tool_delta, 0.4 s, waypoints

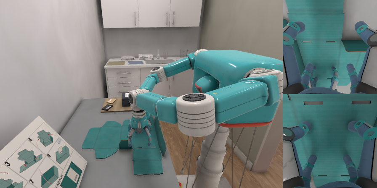R -1 546 750, -1 100 0, 73 0 -68, 84, tips 0 -49 123, 49 0 123, 0 49 123, -48 0 123. L -17 478 579, 0 100 0, -68 0 -74, 108, tips 0 61 123, 61 0 123, 0 -61 123, -61 0 123. Base. Camera 1374, -1 40 92, 100 1 0

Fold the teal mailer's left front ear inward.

R506509523500500501501t500500500i501500500m500501500r499500500 L548477500500500500501t500500500i501500500m500499500r499500500 B500500500
